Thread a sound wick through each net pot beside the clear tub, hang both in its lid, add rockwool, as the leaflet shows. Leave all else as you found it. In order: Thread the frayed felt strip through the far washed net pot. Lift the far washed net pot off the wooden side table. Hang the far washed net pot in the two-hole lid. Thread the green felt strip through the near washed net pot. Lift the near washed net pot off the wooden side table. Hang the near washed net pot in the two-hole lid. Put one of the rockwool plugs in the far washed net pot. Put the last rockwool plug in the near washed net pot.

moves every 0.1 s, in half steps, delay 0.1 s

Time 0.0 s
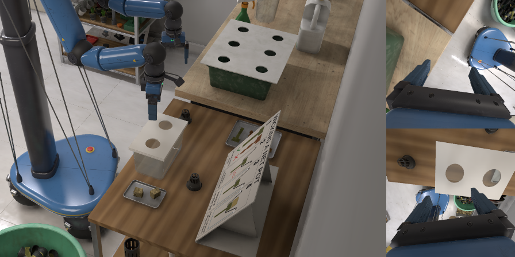C542 R485765576501600500493500400094e417732611 L498777672503600496400503498094e427727713

hold
R502498505498496499500 L497500501498498499500
R506498510496490500460 L494498504492496498460
R514496522492478503460 L487496505483492494460
R523494535488464503460 L479494508473488492468
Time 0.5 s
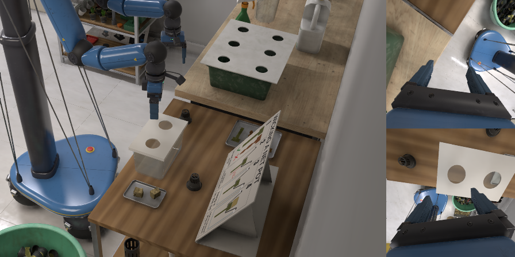C542 R486765578500600497499497400094e417732612 L497777672505600492400504496072e426728714

R531492548483452503500 L468492511464484487500
R535490556481444502460 L461488513456482486500
R538488560479442503460 L457484515450478483500
R538486560479440503467 L457482515449476482500
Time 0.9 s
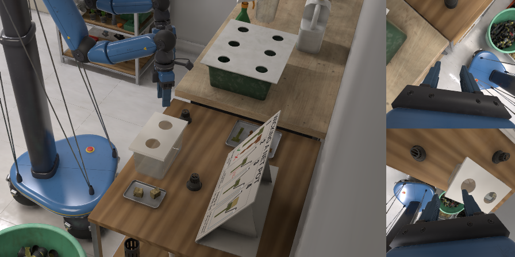C542 R493763589501599484537485408047e419732617 L490775675517592465402511481048e411735724

R541486559479440503500 L457480515450474483500
R543488560479440503500 L458478518452474484500
R543490560478440505500 L458476520452472484500
R543490560476440504500 L455476521454470485500
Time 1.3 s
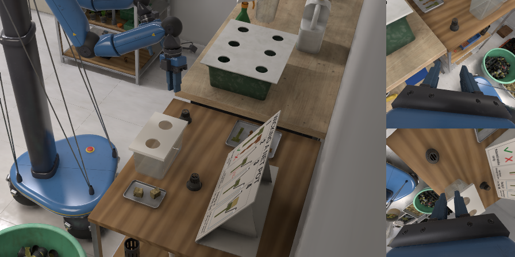C542 R504760604510594468578472444021e422731625 L480770679540567438412510454048e379738737

R543488560476440504500 L457478522459472488500
R542486562476442504500 L462480520465474490500
R542486562476442504500 L473484516474480494500
R543488563476440504500 L483490512484488497500
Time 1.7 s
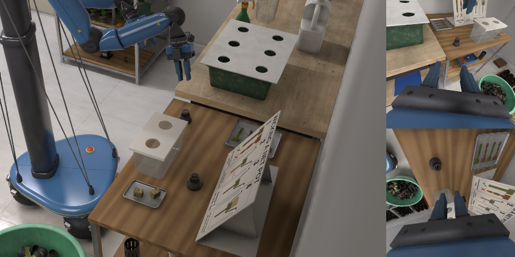C542 R513757618524588458595469490021e423730632 L471765684557547432423502437048e360734741

R543488563476442504500 L493496506492494498500
R543488564474442503500
R542486566474442503500 L500500500
R542486566473442505500
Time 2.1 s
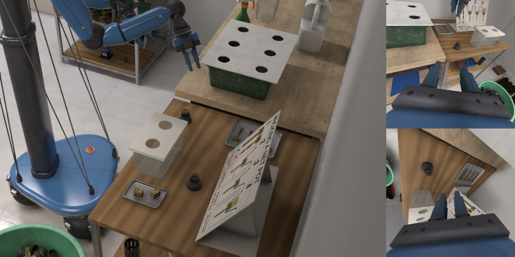C542 R523755632541580456589475538021e424729637 L470764684559544432425500434048e358733741

R542484566471442504500
R542486566471442504500
R539488563474448503500
R533488556477454502500
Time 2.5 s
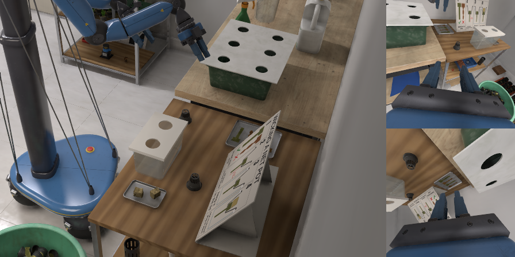C542 R531752645555574460568489573021e426728641 L470764684559544432424500434048e358733741

R524490542481466502500
R516494527488478501500
R507498514496488500500
R502498505498496499500
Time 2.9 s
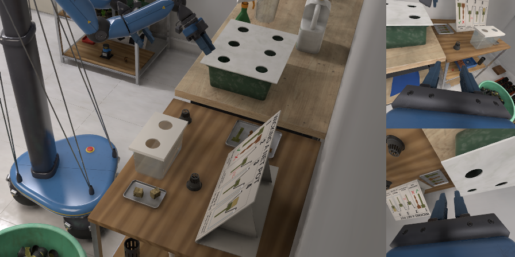C542 R536750654562570465549500587021e427727644 L470765684559544432424500434048e358733741

hold
hold
hold
B503499497
B510497490
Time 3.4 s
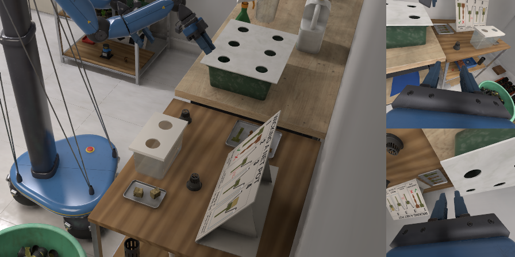C542 R536750654563569465549500587021e427727644 L470764684559544432424500435048e358733741

B518494482
B523492477
B524491476
B519493481
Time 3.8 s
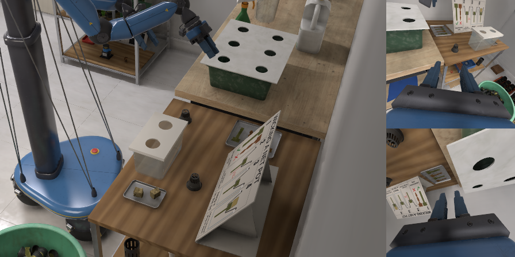C542 R540750644561569461553500585021e432727639 L476764677556543429421500438048e367733739

B510496489
hold
B500500499
B501500499
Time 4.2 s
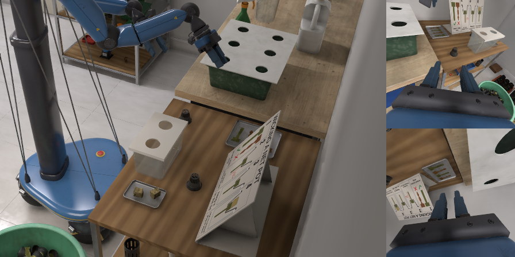C542 R546751633559570460556500583021e436727634 L484765669553544427419500441048e375733736

B502500498
B504499496
R510508494 B506498495
B506498495
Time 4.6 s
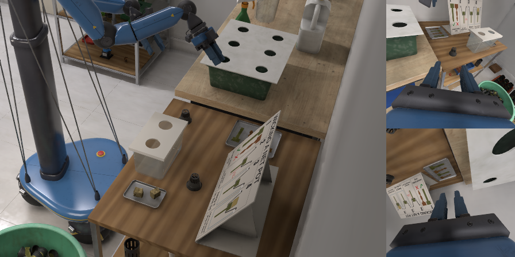C542 R545750633559569459557500582021e436727633 L482764670552544427419500442048e376733736

B506498495
B506498494
B506498493
B507498492
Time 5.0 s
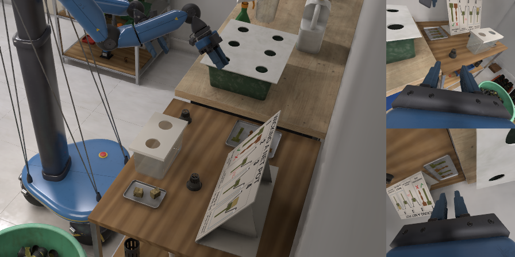C542 R547750629558569458558500581021e438727631 L486764666551544426418500443048e380733735

B509497491
B509497491
B509497491
B509497490
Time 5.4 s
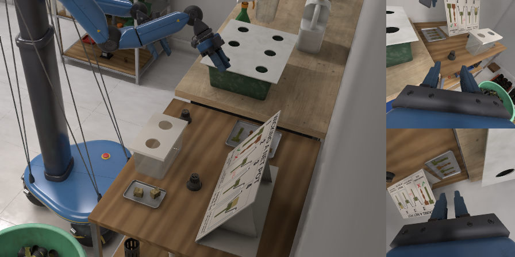C542 R549750623557569456560500580021e440727628 L489765662549544425416500446048e385733733

B510496490
B510497490
B510497490
B510497490
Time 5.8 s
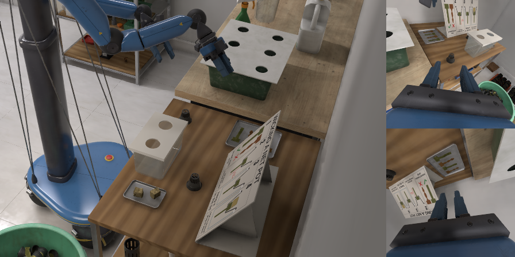C542 R551750616556569455563500578021e443727624 L492764657547544423414500448048e391733731

B510496490
B510496490
B509497490
B509497491
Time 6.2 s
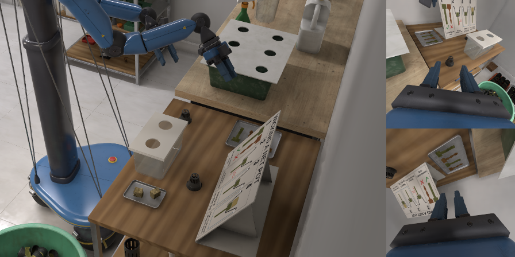C542 R554751608555569453565500576021e445727620 L496765651544544422413500451048e397733729

B509497491
B509497491
B508498492
B507498493
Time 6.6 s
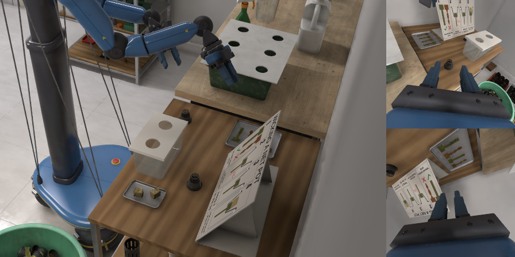C542 R556750601553569451568500574021e448727616 L499764645542544420411500454048e403733726

B507498493
B506497493
B505498494
B505498495
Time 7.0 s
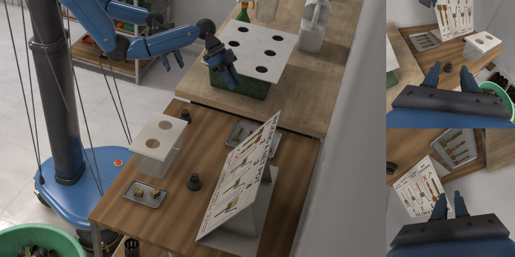C542 R557750596552569450569500572021e449727613 L501765641540544419410500456048e407733724

B504499496
B503499497
B502500498
B502500499
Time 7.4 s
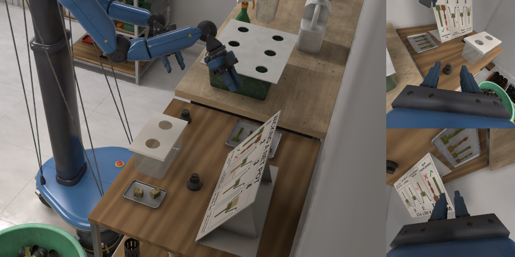C542 R558750593551569450570500571021e450727612 L503765639539544419410500457048e409733723

hold
hold
hold
hold
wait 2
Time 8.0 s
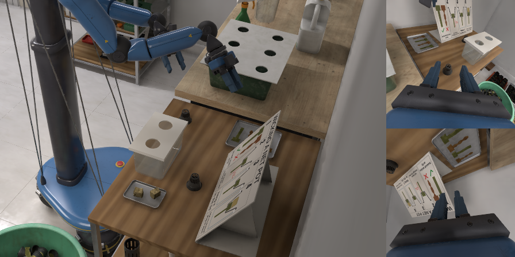C542 R558750593551569449570500571021e450727612 L503764639539544419410500457048e409733723

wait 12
R500504500 L500504500
R500514500e500514500 L500514500e500514500
R500530500e500532500 L500528500e500532500
R500542500e500542500 L500542500e500542500
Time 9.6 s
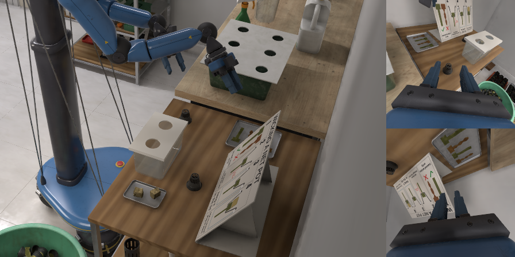C542 R558754593551569449570500571021e450730612 L503768639539544419410500457048e409736723

R500550500e498544499 L500552500e500542500
R500550500e498542499 L500550500e500542500
R500542500e500540500 L500540500e500540500
R500538500e500540500 L500536500e500540500
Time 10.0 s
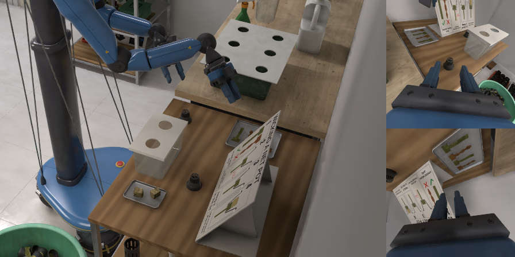C542 R558764593551569449570500571021e450737612 L503778639539544419410500457048e409744723

R498536499e500540500 L500538500e500540500
R498538499e500540500 L500538500e500540500
R500538500e500540500 L500538500e500540500
R500530500e502540501 L500530500e499540502
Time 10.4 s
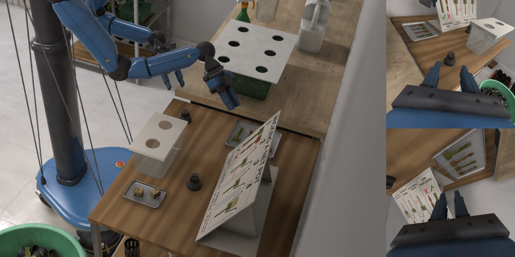C542 R558773592551569449570500571021e450746612 L503787639539544419410500457048e409752723

R500516500e502528501 L500516500e497528501
hold
hold
hold
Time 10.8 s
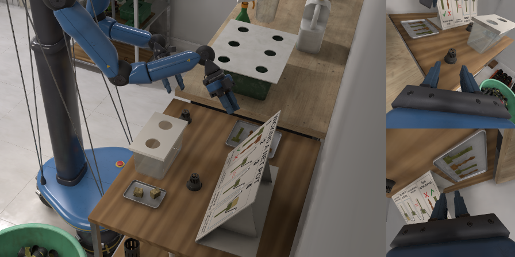C542 R558775593551569449570500571021e450752612 L503790639539544419410500457048e409758723

hold
L501500498
R508506497500496500500 L507498486500502500500
R519514491500492500500 L516498470500504500500
R536526484499486502500 L529496447501506498500
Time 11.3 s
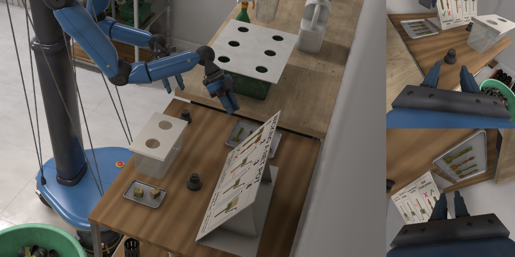C542 R559777592552569450569500573021e451751611 L504789637538544419409500458048e413759722

R552540478501478503500 L538494429501508498500
R568550472502470501500 L529500438500508500500
R574554469500468500500 L513506458501506503500
R565548471501470498500 L503504479501504503500
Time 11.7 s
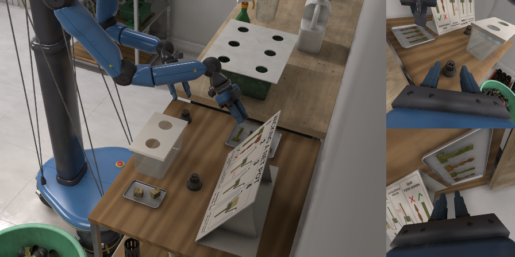C542 R570784588558570459557501582021e456749608 L510789625535544417407501462048e423762718

R550538479501476498500
R533524487501484498500
R519512493501490498500
R509506495501494498500
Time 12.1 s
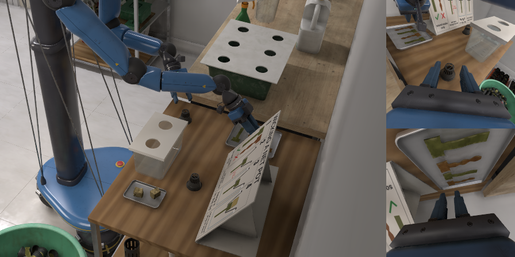C542 R581793583565570470542500591021e464743603 L511790622532544416407500464048e426763716

hold
hold
hold
hold
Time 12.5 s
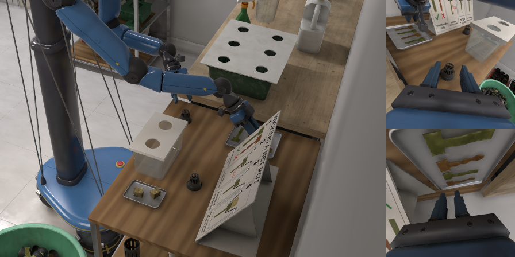C542 R583794582566569472539500592021e465742603 L511790622533544416407500464048e426763717

hold
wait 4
R502506501 L502506496
R504514500 L504512491
R507526499500502500500 L506522483
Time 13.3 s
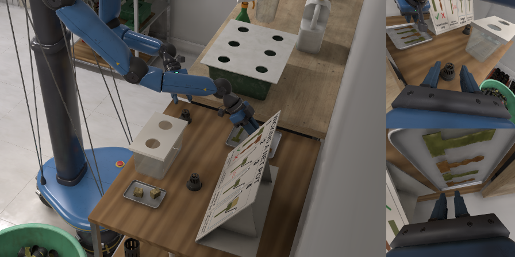C542 R583795582566570472539500592021e465742603 L511790622533544416407500464048e426763716

R509534495 L508532477
R508536497 L509532476
R508534497500502500500 L509528476
R503526499 L508520477
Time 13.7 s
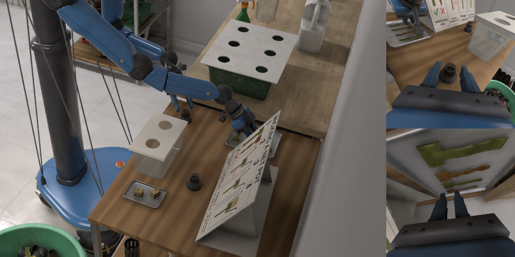C542 R585804581566570471541500591021e471736602 L513798616533544416407500464048e431763713

R500516500 L507516481
R499510502 L504510486
R500508500 L502506490
hold
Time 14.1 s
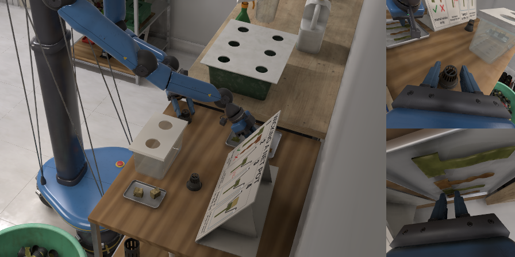C542 R585806581566569470541500591021e474733602 L514800613533544416407500464048e434764711

hold
hold
hold
hold
R496508500 L503500499
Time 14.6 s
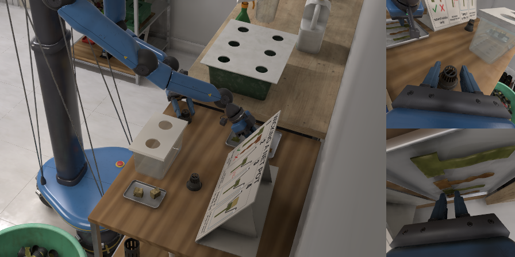C542 R586806581566569470541500591021e474733602 L514800613533544416407500464048e434764711

hold
hold
hold
R498508499499500502490 L502500501500500500497
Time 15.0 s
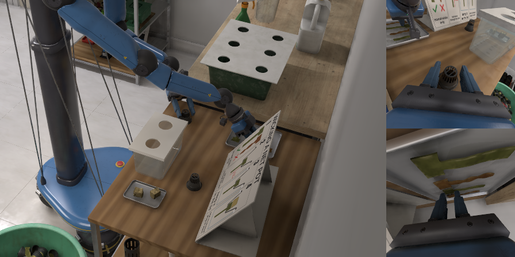C542 R585806581566569470541500591021e474733602 L514800613533544416407500464048e434764711

R498508499499500502490
R496508500501500503490
R496508500501500503491
R496508498501500503495
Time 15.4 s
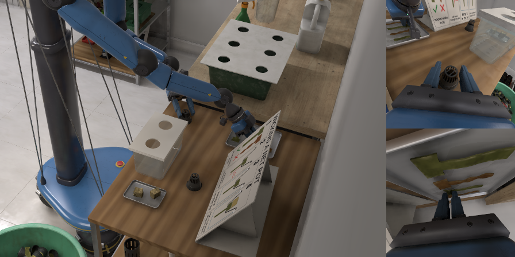C542 R585806581566569470541500591011e474733602 L515800613533544416407500464045e434764711

R496508498501500503495 L500500500500500500497
R496508498499500502495
L501502498500500500497
hold
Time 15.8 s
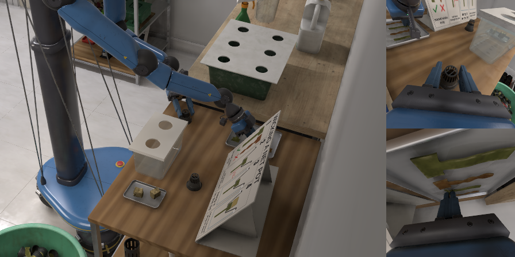C542 R585806582566569470541500591003e474733602 L514800613533544416407500464039e434764711

L501500498500500500497
hold
L500500500500500500497
hold
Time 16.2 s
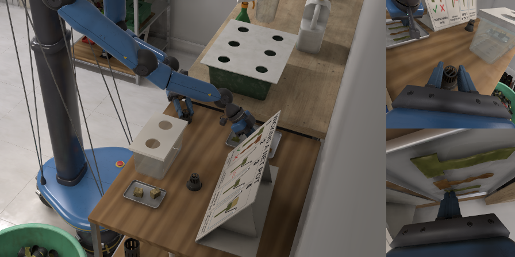C542 R585806582566569470541500591002e474733602 L514800613533544416407500464035e434764711

hold
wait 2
R496500498 L503492499
R497490496 L503482499
R501468498 L502468501
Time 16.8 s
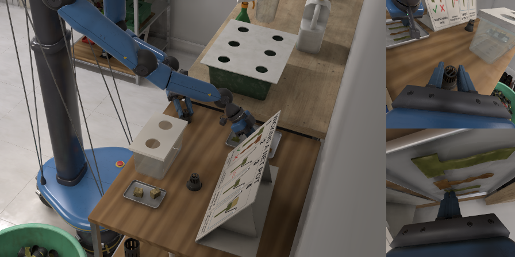C542 R585806581566569470541500591002e473734602 L515800613533544416407500464033e434764711

R500448500 L502458501500500496500
R496432505 L506458501504502482500
R491424509500498500500 L513464501507504470500
R487418518499494502500 L522472501511506459500
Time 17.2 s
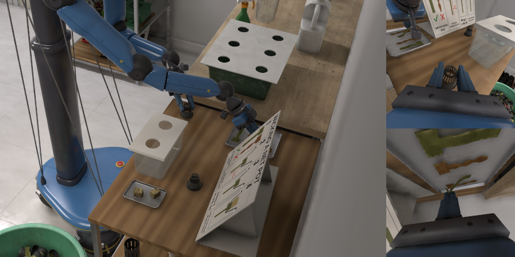C542 R585795581566570470541500591002e468739603 L516792613535543417407506464033e433764712

R481414526499492502500 L526476501514506451500
R471408537499488502500 L528476502515506450500
R463406545501484503500 L528476502516506448500
R460402547501482503500 L527476504518504449500
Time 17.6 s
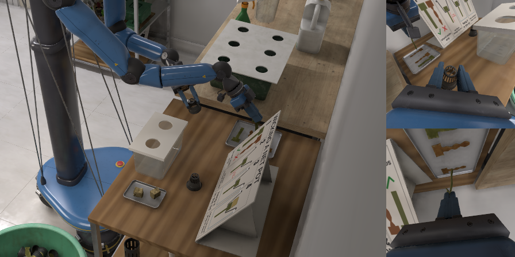C542 R579773589567570476533501594002e460746605 L522785613546536419416546472033e433764712

R459400549501480503500 L525476503518502449500
R457400548501478503500 L527474504518502449500
R457398548502476501500 L527474504519502449500
R457398548502476501500 L527476504521500450500
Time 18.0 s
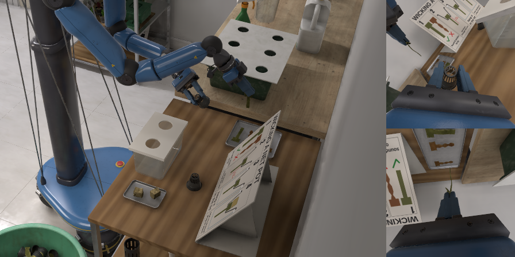C542 R570751599569571487518501598002e459747606 L528780614557527423441579483033e434764711

R455396549502474501500 L528476502521500450500
R454394551501474498500 L526474501520500452500
R455398549501474498500 L525474503520498452500
R459408545501476498500 L522474504521496450500
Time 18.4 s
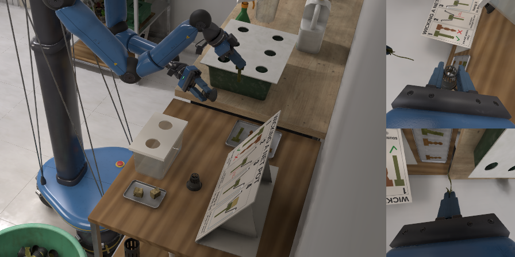C542 R560731609571571499501500600002e461745607 L533775614565517426470595496033e435764710

R467422537501480498500 L523474502520494452500
R476444526501486498500 L523474502522494453500
R486464516500490500500 L523474502524492454500
R494484508 L523474502524490454500
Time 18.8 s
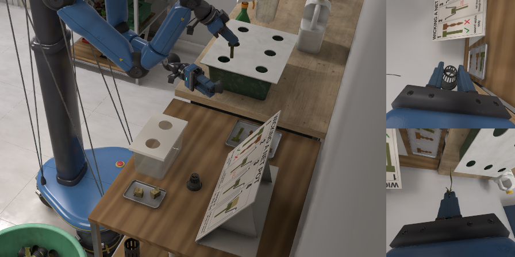C542 R553714617571569510487500599001e467740609 L538769615571504430507599513033e437764709

L522472501524490454500
L522472501523488456500
L521470503525486456500
L521474503527482457500
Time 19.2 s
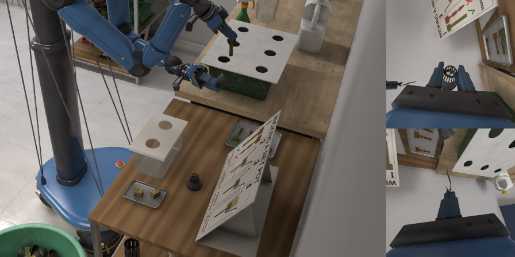C542 R552712618571570511484500599001e468739609 L544763615575490435539586532033e440764706

L521472503527482457500
L522472504526482459500
L522472504528480460500
L522472501528478460500
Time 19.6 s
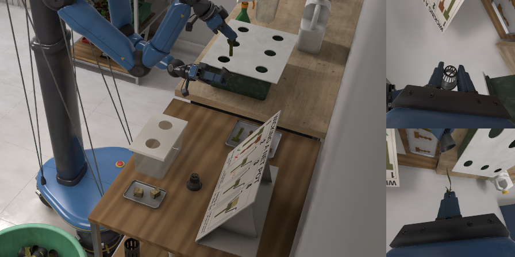C542 R552712618571570511485500599001e468739609 L548757616578477442558561554033e443763703

L519472502528478460500
L517470501530478461500
L517472501529476463500
L515476501524478467500
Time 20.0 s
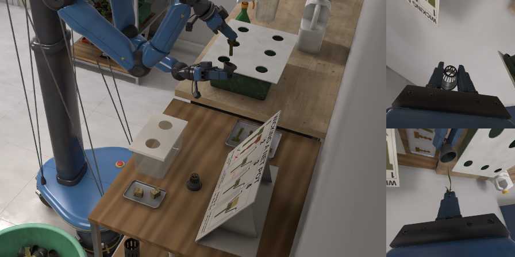C542 R552712618571570511485500599001e468739609 L553750616578464450560524576033e449762698

L513478500522482473500
L509484500516486481500
L504492500510492489500
hold
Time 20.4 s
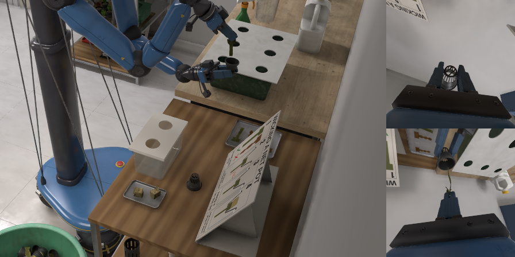C542 R552712618571570511485500599001e468739609 L556746616577457454552501585033e451762696

L499496502501500498500
hold
L500500500
hold
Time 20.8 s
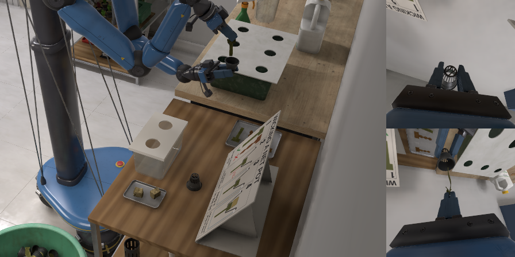C542 R552712618571570511485500599001e468739609 L556746616577456453552500586033e451762696

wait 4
L497498501
hold
hold
hold
